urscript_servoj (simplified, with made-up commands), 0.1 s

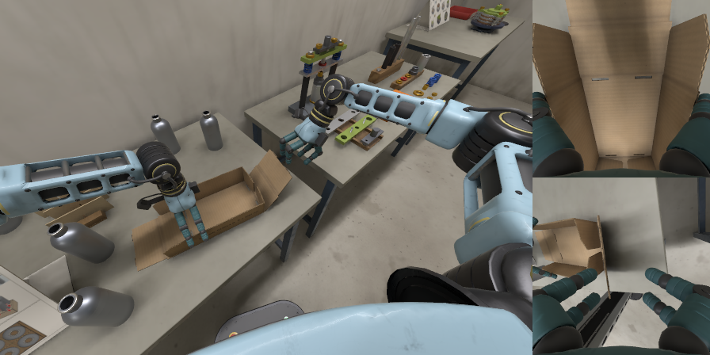R joints 85 58 -90 90 -68 76 -71, 499 -220 131, -7 44 -89, 13 -88 -45, 56, tips 19 -36 119, 19 36 119, -19 36 119, -19 -36 119. L joints 94 34 -111 103 -91 70 78, 446 110 56, 0 0 -100, 99 16 0, 112, tips 19 95 112, 19 -95 112, -19 -95 113, -19 95 112. Torso joints 661. Base. Camera 126 -22 574, 59 -17 -79, -28 -96 0
right: servoj([1.4838, 1.0092, -1.5755, 1.5632, -1.1783, 1.3228, -1.2378])
right: rq_move(126)
right: set_thumb([0.019, -0.036, 0.119])
right: set_index([0.019, 0.036, 0.119])
right: set_middle([-0.019, 0.036, 0.119])
right: set_ring([-0.019, -0.036, 0.119])
left: servoj([1.6481, 0.5973, -1.9435, 1.8042, -1.5858, 1.2304, 1.3574])
left: rq_move(0)
left: set_thumb([0.019, 0.095, 0.112])
left: set_index([0.019, -0.095, 0.112])
left: set_middle([-0.019, -0.095, 0.113])
left: set_ring([-0.019, 0.095, 0.112])
set_torso([0.661])
set_base([0.000, 0.000, 0.0000])

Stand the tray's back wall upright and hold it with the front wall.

right: servoj([1.3996, 1.0035, -1.6056, 1.4847, -1.1422, 1.2453, -1.3617])
right: set_index([0.019, 0.037, 0.119])
right: set_middle([-0.019, 0.037, 0.119])
right: set_ring([-0.019, -0.037, 0.119])
left: servoj([1.6449, 0.5922, -1.9432, 1.7931, -1.5797, 1.2332, 1.3470])
left: set_thumb([0.019, 0.097, 0.110])
left: set_middle([-0.019, -0.094, 0.112])
left: set_ring([-0.019, 0.094, 0.113])
set_base([0.000, 0.000, 0.0004])
